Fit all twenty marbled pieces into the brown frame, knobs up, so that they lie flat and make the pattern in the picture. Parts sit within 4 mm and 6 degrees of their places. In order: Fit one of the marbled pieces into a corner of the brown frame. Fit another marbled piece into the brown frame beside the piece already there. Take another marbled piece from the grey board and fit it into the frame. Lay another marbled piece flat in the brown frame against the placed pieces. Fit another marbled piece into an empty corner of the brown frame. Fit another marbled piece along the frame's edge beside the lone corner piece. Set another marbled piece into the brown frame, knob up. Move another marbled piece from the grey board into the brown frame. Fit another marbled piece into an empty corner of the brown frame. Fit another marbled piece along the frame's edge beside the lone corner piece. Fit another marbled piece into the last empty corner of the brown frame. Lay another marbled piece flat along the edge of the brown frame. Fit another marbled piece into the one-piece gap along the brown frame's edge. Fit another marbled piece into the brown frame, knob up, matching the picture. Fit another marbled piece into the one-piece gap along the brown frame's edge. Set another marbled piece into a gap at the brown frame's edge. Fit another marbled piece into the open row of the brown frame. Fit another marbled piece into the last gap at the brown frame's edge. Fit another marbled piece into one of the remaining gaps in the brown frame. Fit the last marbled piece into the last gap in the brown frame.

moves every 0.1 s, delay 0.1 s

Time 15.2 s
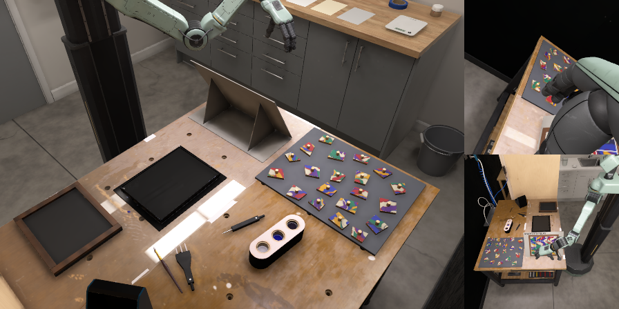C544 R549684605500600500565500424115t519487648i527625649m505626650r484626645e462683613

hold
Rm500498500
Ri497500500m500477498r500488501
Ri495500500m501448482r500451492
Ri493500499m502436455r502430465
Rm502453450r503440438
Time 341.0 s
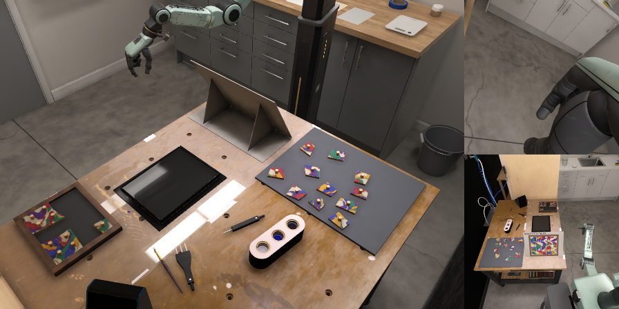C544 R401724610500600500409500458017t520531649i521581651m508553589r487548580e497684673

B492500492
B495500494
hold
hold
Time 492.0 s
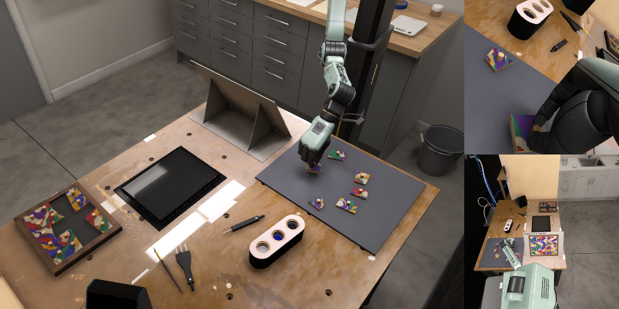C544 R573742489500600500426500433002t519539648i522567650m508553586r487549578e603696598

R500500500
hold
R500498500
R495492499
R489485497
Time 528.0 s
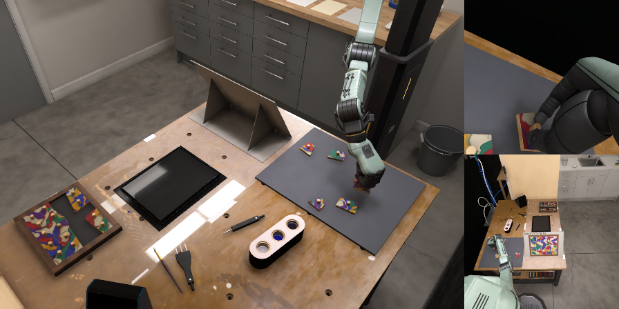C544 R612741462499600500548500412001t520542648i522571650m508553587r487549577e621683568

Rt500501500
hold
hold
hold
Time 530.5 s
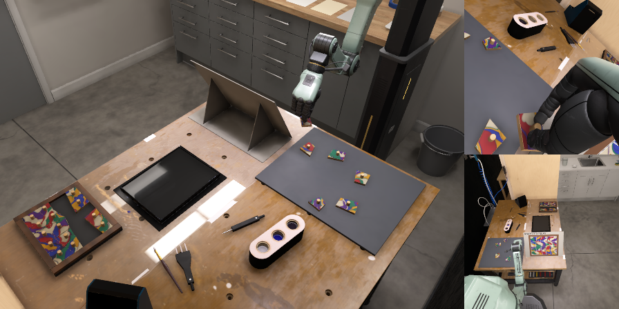C544 R564719531501600499436499423001t520542649i522571650m508553586r487549577e622713612

R457495544502526501500
R456497543501526501500
R455498543501526500500
R454499543501526500500
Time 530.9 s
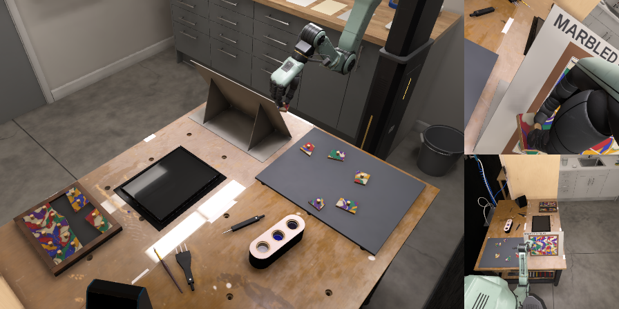C544 R545717550501600499411500454001t520542649i522571650m508553586r487549577e618713616

R454500542501525501500
R454501541502525501500
R453501541501525501500
R454503542501524501500
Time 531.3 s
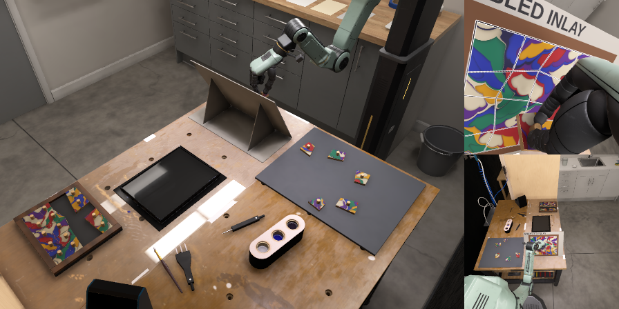C544 R525718569501600499400501491001t520542649i522571650m508553586r487549577e610711617

R454503543501523501500
R455504543501523501500
R455504543501523501500
R456505543501523501500
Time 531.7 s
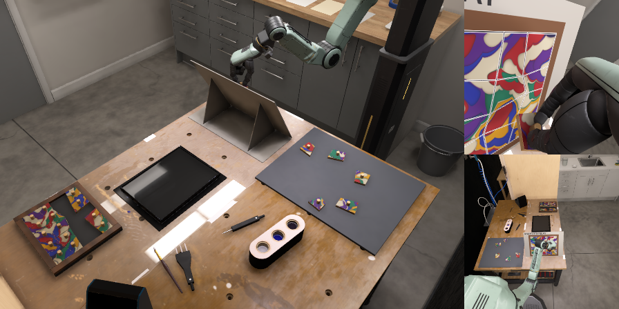C544 R505720588501600499403501526001t520542649i522571650m508553586r487549577e600707619

R457505544501523501500
R458505545501522501500
R459505547501521501500
R462505545501520501500
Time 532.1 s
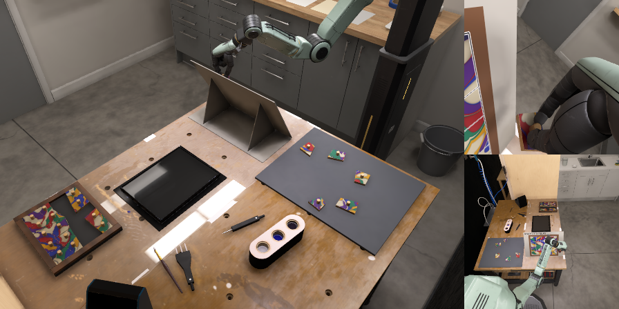C544 R486722608501600500418501557001t520542649i522571650m508553586r487549577e587699622

R470505536500516501500
R480503524500511501500
R491501511501506501500
hold
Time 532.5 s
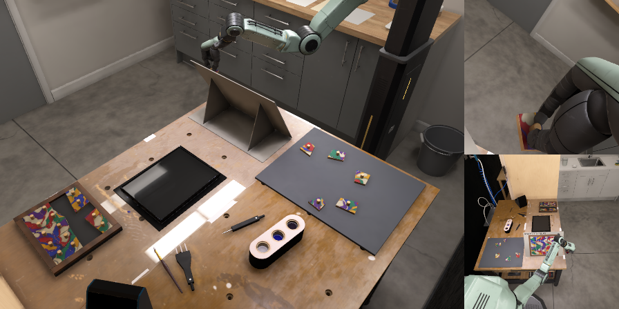C544 R477724619501600500429501571001t520542649i522571650m508553586r487549577e579694624

hold
R500500500
hold
hold
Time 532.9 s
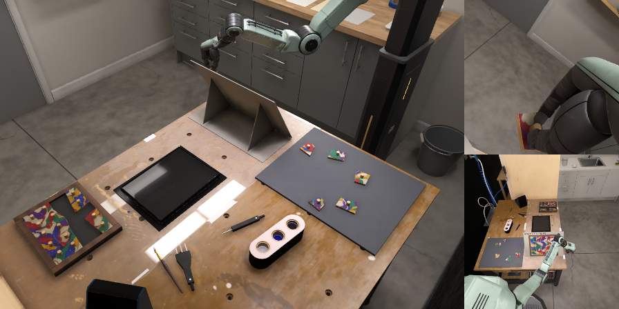C544 R477724619500600500429500571001t520542649i522571650m508553586r487549577e580694624

R500500500
hold
R499500500
hold
R500500500t501502500
hold
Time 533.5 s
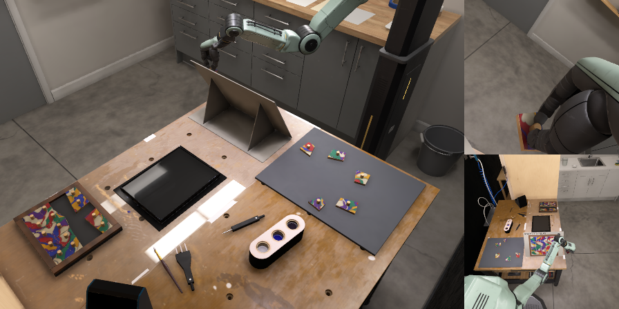C544 R476724619500600500429500571001t520542649i522571650m508553586r487549577e579694624

B503500501
B511500501
Rt500502499 B521500501
B530500501
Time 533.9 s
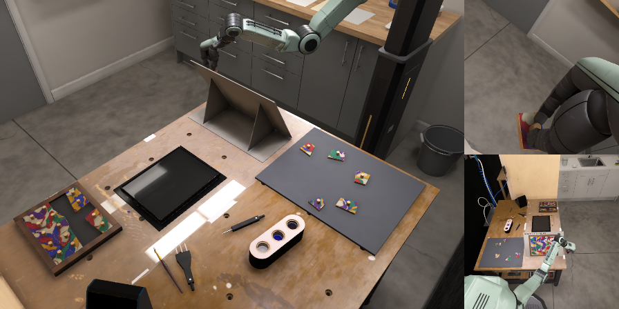C544 R475723621500600501429499570001t520542649i522571650m508553586r487549577e576694627

B538500502
B545500502
B550500503
B555500503
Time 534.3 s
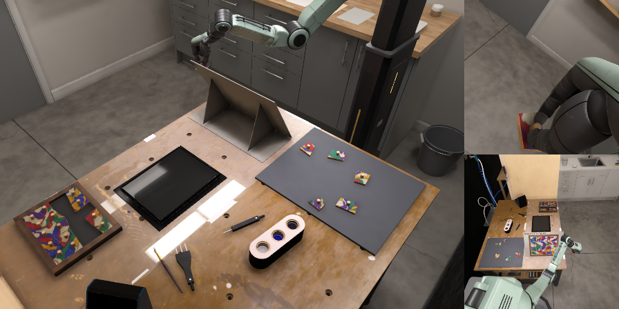C544 R462724633500600500429500570000t520542648i522571650m508553586r487549577e563694641

B558500503
B558500503
B557500503
B555500503
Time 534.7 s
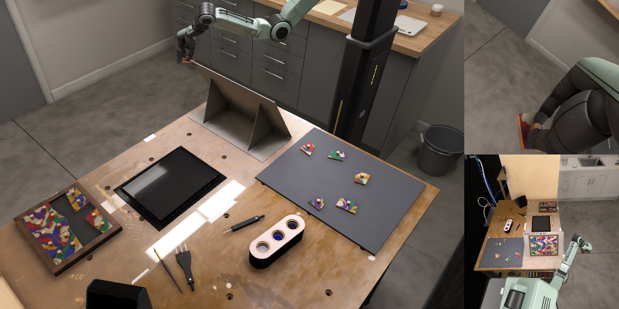C544 R444724650500600500428500570000t520542648i522571650m508553586r487549577e545694659

B551500503
B545500502
B537500502
B529500502
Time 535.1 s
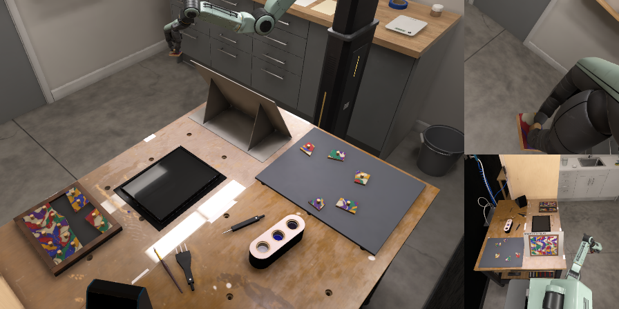C544 R428724665500600500428500569000t520542648i522571650m508553586r487549577e530694673

B520500501
B511500500
B504500500
B503500502
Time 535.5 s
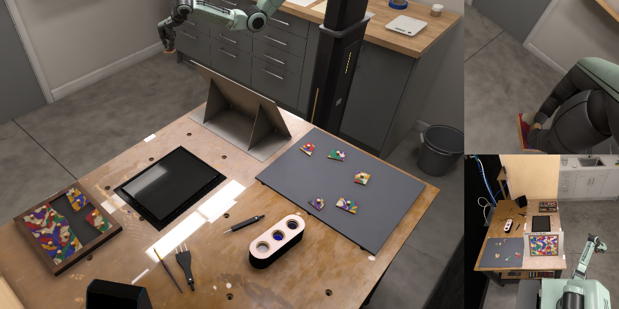C544 R423724669500600500427500569000t520542648i522571650m508553586r487549577e526694677

B505500505
B508500508
B512500512
B516500515
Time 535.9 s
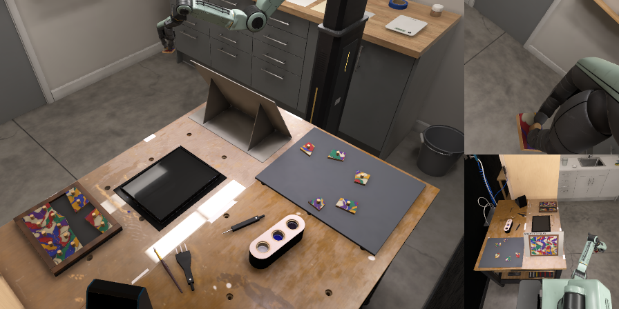C544 R422724668500600500426500567000t520542648i522571650m508553586r487549577e524694677

B519500517
B521501520
R500500500 B524501524
R500500499 B527501525
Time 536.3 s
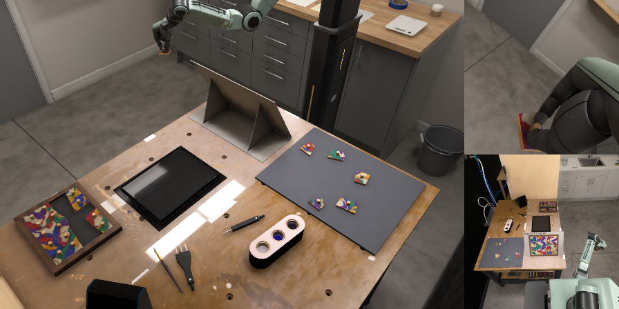C544 R417724662500600500422500563000t520542648i522571650m508553586r487549577e518694678

B530501526
B533501529
B535501533
B538501536
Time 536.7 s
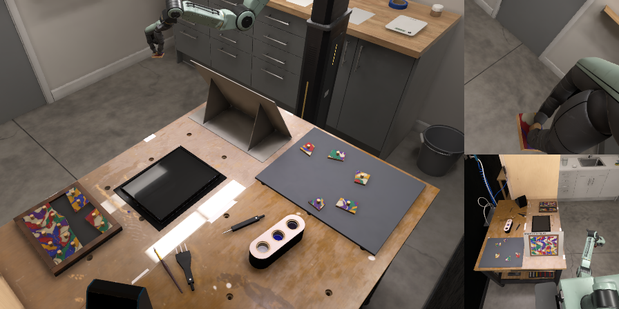C544 R409724655500600500417500556000t520542648i522571650m508553586r487549577e508694680

B541502537
B543502540
B545502541
R500500500 B548502542
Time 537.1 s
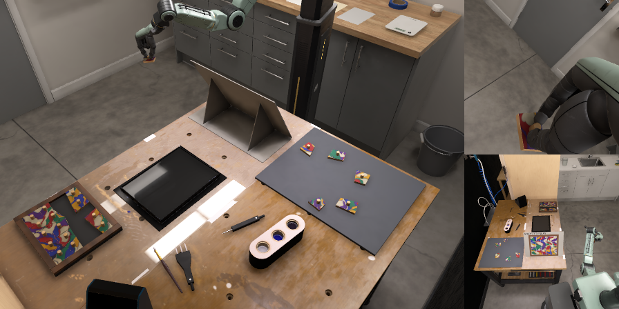C544 R400724643500600500411500545000t520542648i522571650m508553586r487549577e495694680

B550502545
B551503548
B553503550
R500500499500499500500 B556503549
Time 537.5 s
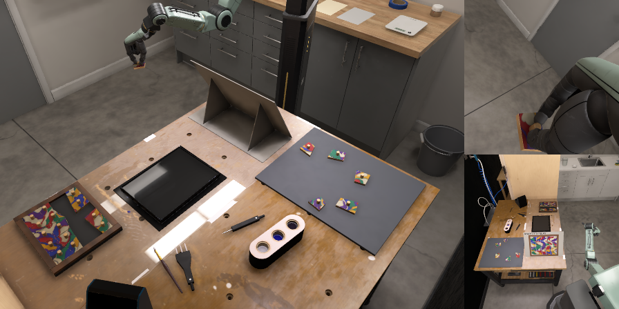C544 R392724628500600500405500531000t520542648i522571650m508553586r487549577e479694678

B557503551
B558503554
B560503554
R501500499 B562503556
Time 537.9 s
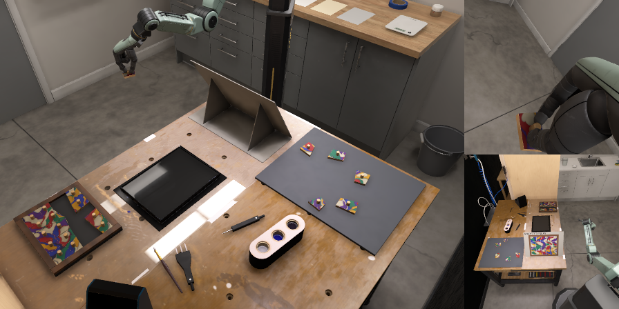C544 R384724610500600500401500515000t520542648i522571650m508553586r487549577e462694674

B562504558
B563504559
B564504558
B565504559
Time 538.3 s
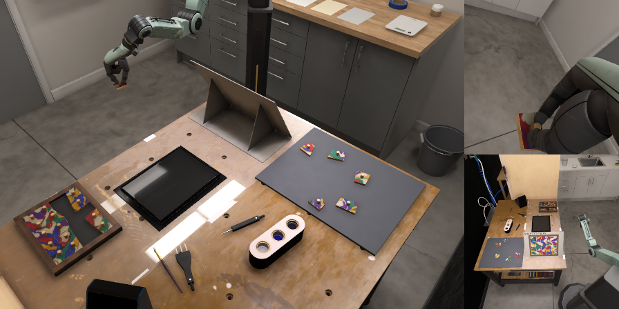C544 R380724588500600500400500496000t520542648i522571650m508553586r487549577e444694665

B566504559
B566504560
B566504561
B566504560
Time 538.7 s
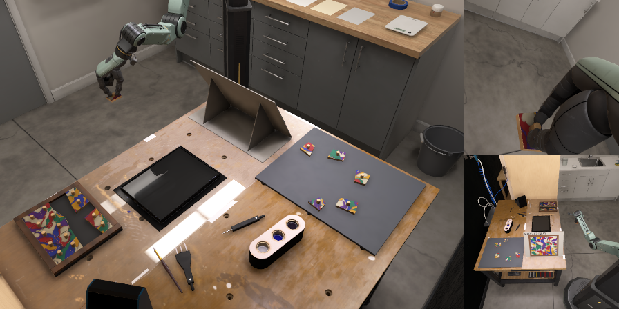C544 R379724565500600500403500477000t520542648i522571650m508553586r487549577e428694653

B567504560
B567504561
B566504561
B565504560
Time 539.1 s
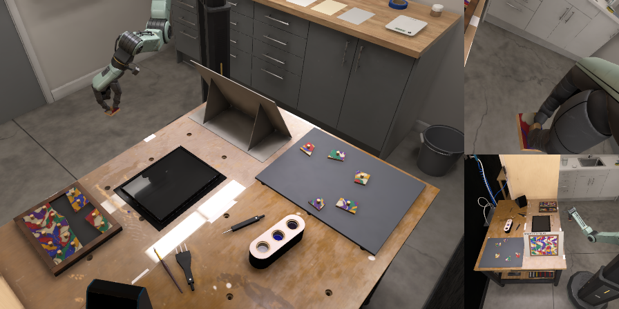C544 R383724542500600500409500459000t520542648i522571650m508553586r487549577e414694638

B564504559
B564504558
B563504557
B562504556
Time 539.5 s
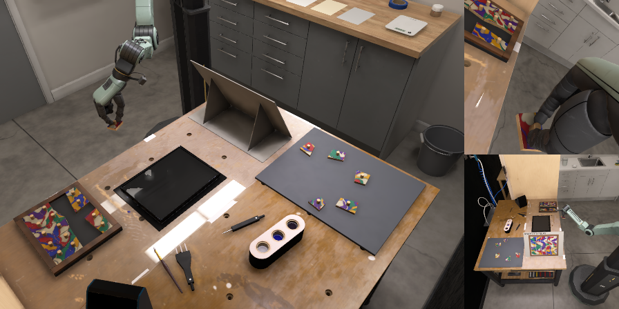C544 R392724521500600500418500442000t520542648i522571650m508553586r487549577e404694621

B561504555
B560504553
B559504551
B557503549
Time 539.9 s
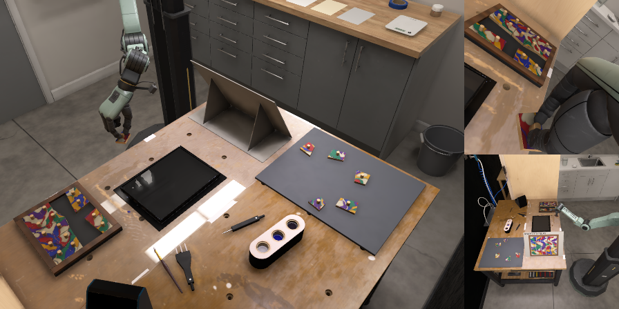C544 R404724503500600500430500428000t520542648i522571650m508553586r487549577e398694604

B555503546
B553503546
B552503544
B550502541
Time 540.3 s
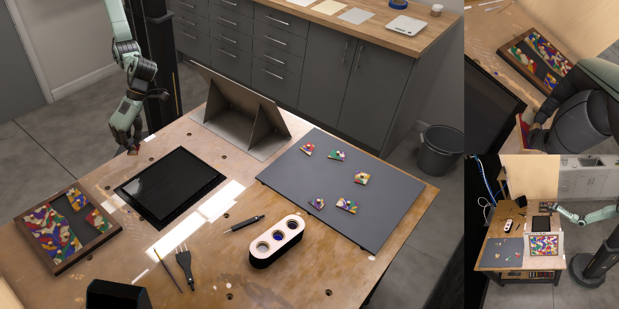C544 R417724489500600500443500418000t520542648i522571650m508553586r487549577e394694587

Rt499501500 B547502539
R499500500 B545502538
B543501536
B540501533
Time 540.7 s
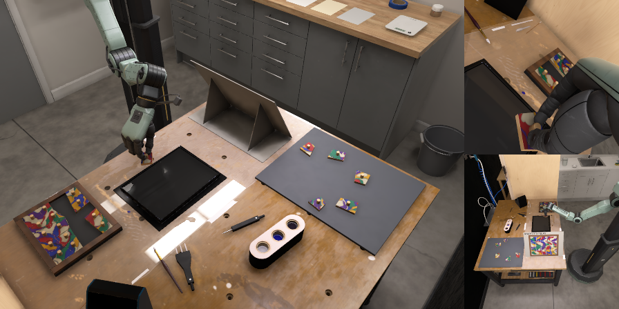C544 R429724478500600500454500411001t519542649i522571650m508553586r487549577e393694573

B538501533
B535501530
B533501527
B530501525
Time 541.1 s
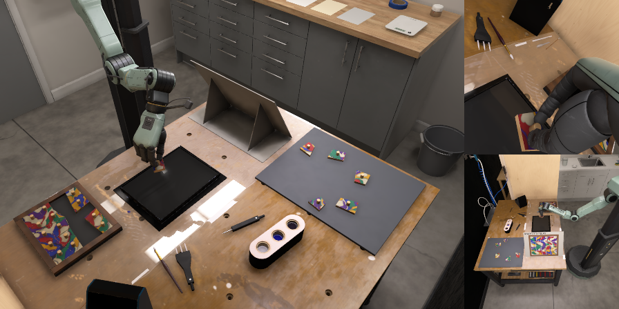C544 R440724471500600500464500407001t519542649i522571650m508553586r487549577e394694562

B527500523
B524500519
B521500518
R499499500t501502500 B519500517
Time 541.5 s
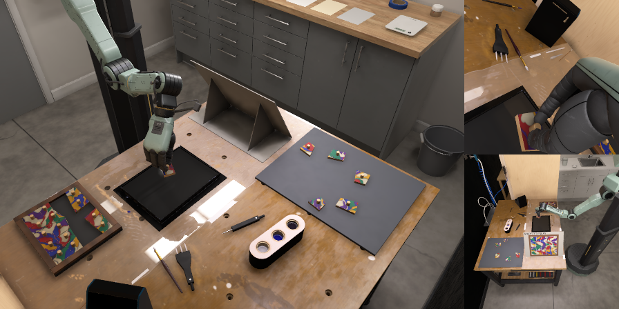C544 R447724466500600500471500404001t519542649i522571650m508553586r487549577e395694554

R499500500500501500500 B516500514
B512500512
Rt500502499 B509500510
B506500508
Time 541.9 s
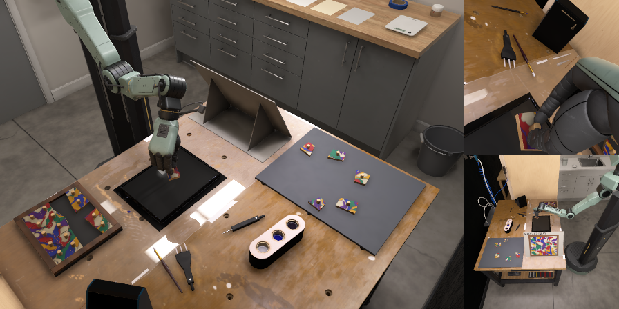C544 R451724463500600500474500403000t520542649i522571650m508553586r487549577e396694550

Ri500498500 B503500505
hold
hold
hold
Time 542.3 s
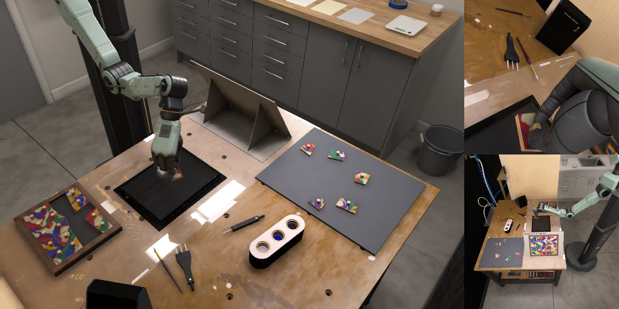C544 R452724463500600500475500403000t519543648i521571650m508553586r487549577e396694550

hold
hold
hold
R489501494500504500500
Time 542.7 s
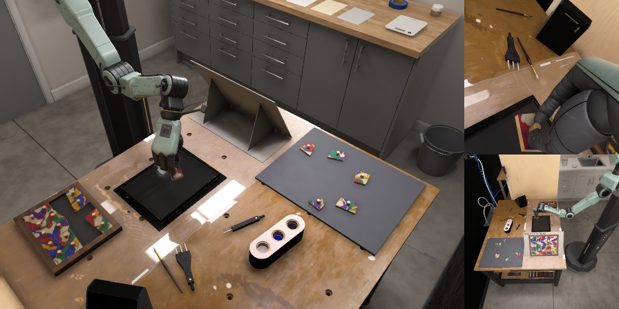C544 R453724464500600500475500403000t519543648i521571650m508553586r487549577e396694550

R475502488500510500500
R461504482500515500500
R451505478500519500500
R446506478500521500500
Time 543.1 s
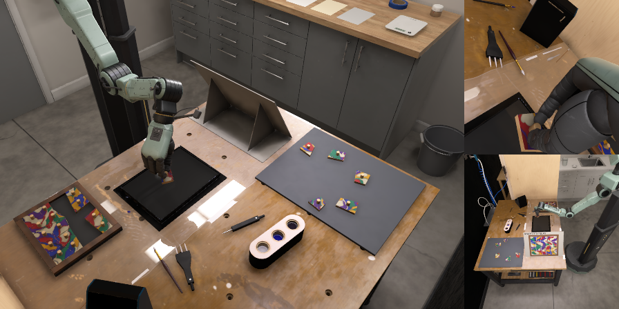C544 R440725457500600500458500409000t519542649i521571650m508553586r487549577e391694546

R445506480500521500500
R445507483500521501500
R445508485500521501500
R444509487500521501500
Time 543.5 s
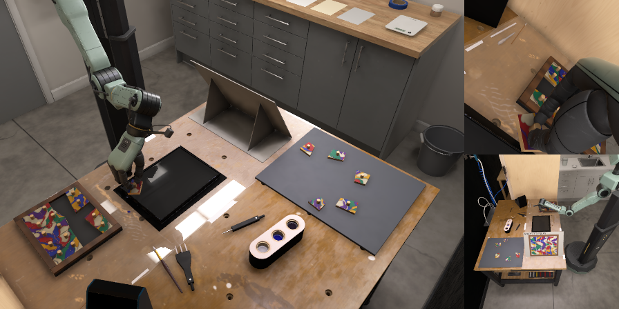C544 R415728449500600500431500427000t519542649i521571650m508553586r487549577e384695541

R444510490500522501500
R444513492500522501500
R446516494500520501500
R455519496500517500500
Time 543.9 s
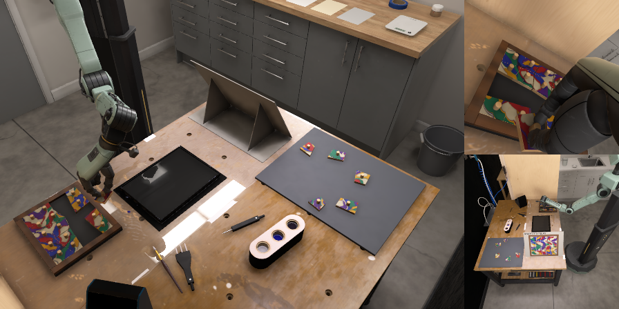C544 R390734445500600500411500454000t519542649i521571650m508553586r487549577e375696537

R466522499500513500500
R481523500500507501500
R494521500
R500512500
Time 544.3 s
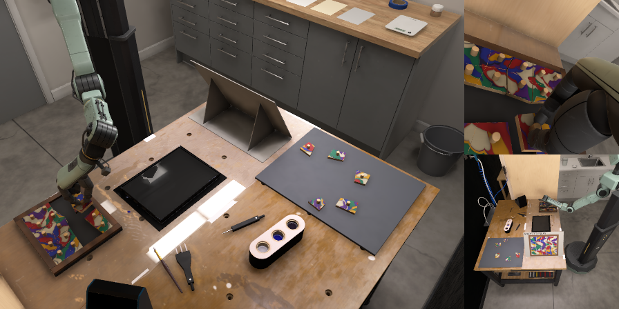C544 R377744444500600500405500469000t519543648i521571650m508553586r487549577e371696536

R501504501
hold
hold
hold
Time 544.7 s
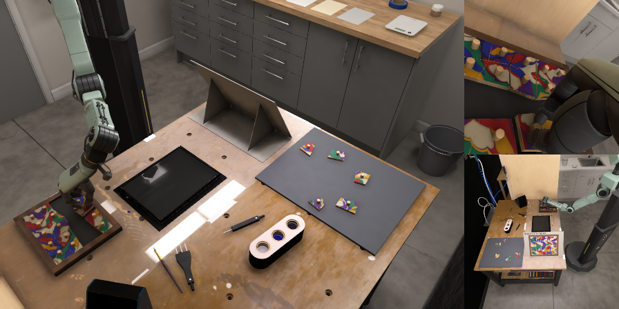C544 R377746444500600500405500469000t519543648i521571650m508553586r487549577e371697536

hold
R501500500498499503500
R502500500497497505500
R502504501498498503500
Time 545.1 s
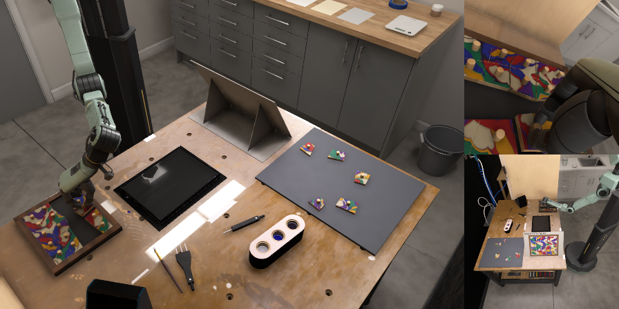C544 R378746444496600498406495467000t519543648i521571650m508553586r487549577e372697538

R500508501
R500508501
R501505501
R501502501
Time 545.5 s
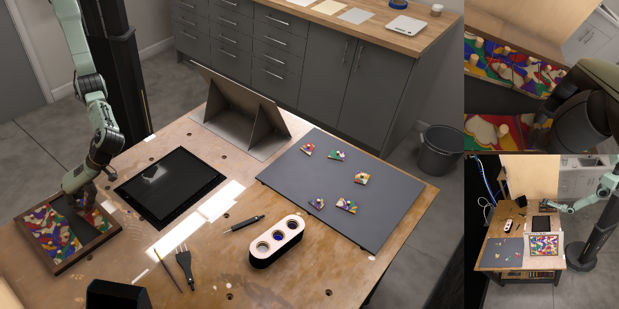C544 R378749444495600497406495467000t519543648i521571650m508553586r487549577e372698538

R500501501
hold
hold
hold
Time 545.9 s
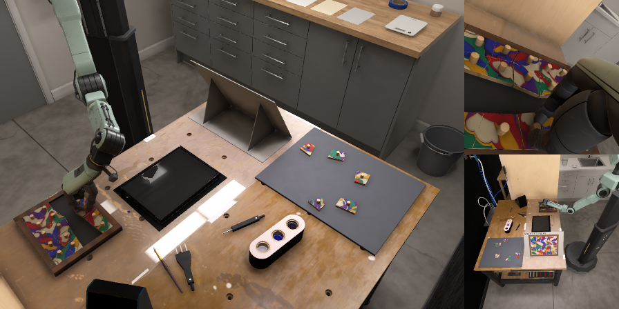C544 R378749445495600497406495467000t519543648i521571650m508553586r487549577e372698539

hold
hold
hold
hold
Rt500501500i500499500
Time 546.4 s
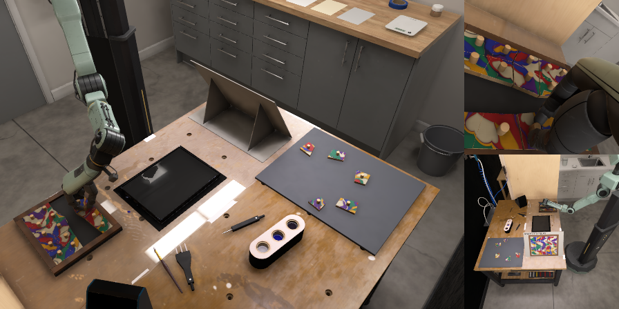C544 R378749445495600497406495467000t520543648i521571650m508553586r487549577e372698539

Rt500501500i500500501
R500501501t500499500i500501500
hold
R499500500t500498500i500501499
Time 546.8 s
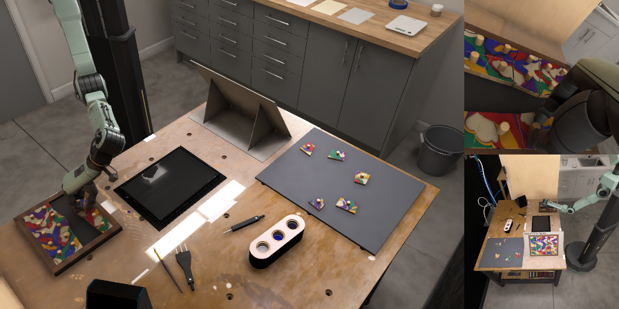C544 R378749445495600497406495467001t519542648i521572651m508553586r487549577e372698539

Rt500498500i500502500
Rt500495500i499505500
R500498500t500492500i499508500m500500502r500500501
R500489500t500491500i499508499r500500502
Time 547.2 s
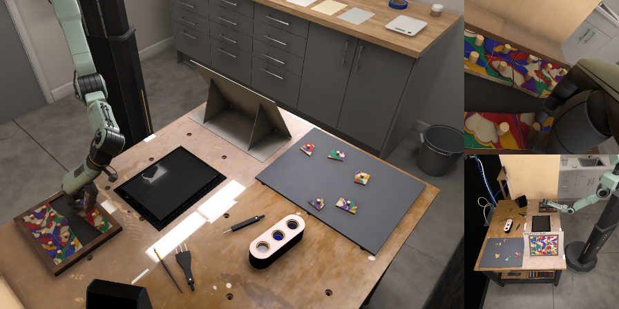C544 R378749445495600497406495467008t519537649i521576650m508553586r487549577e372698539

R502478500i499505500m500500502
R510471503500497500500m499500502r500500502
R522468507500493500500
R539471514501489499500
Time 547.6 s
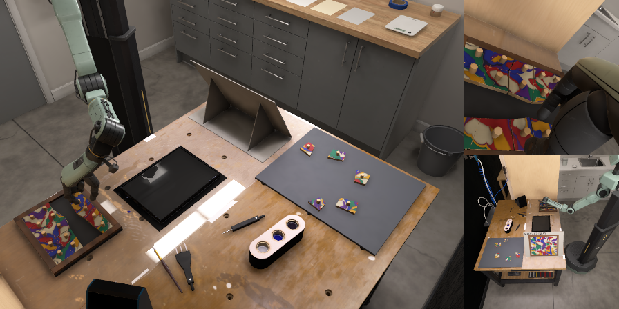C544 R383737446496600496408495462017t519531648i520582650m508553589r487549579e374698539

R552477520501485499500
R558483525501482499500
R558486528502482499500
R557488530502482499500
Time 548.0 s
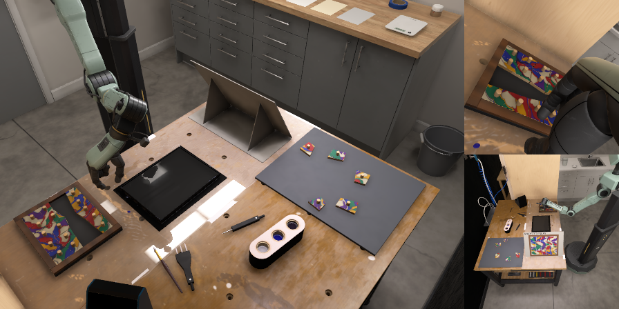C544 R407728457498600497420497440017t519531648i520582650m508553589r487549580e382699546

R555490532501482499500
R554491536501482499500
R551492537502482499500
R540494531502485499500
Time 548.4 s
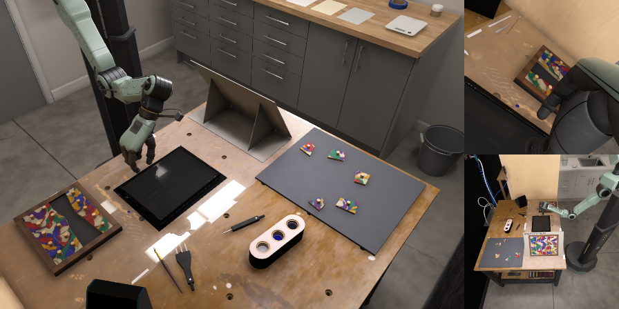C544 R432724472499600498440498420017t519531648i520582650m508553589r487549580e389701555

R527497522502490499500
R513499511501495499500
R503499503
hold
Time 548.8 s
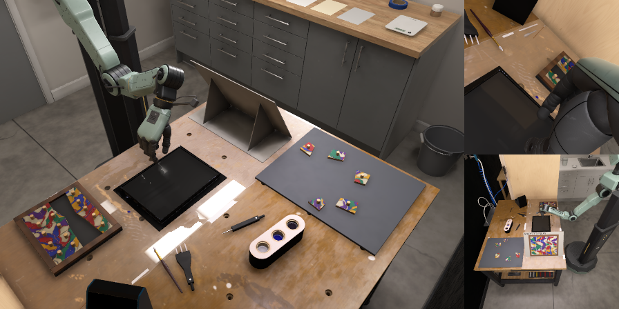C544 R439723479500600499448499414017t519531648i520582650m508553589r487549580e391701558

hold
R500500500
hold
B499500498
B494500495
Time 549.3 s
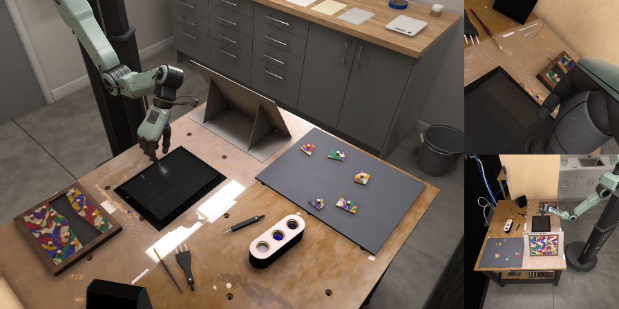C544 R439723479500600500448500414017t519531648i520582650m508553589r487549580e391701558

B487500490
B481500484
B475500479
R499499501 B469501474
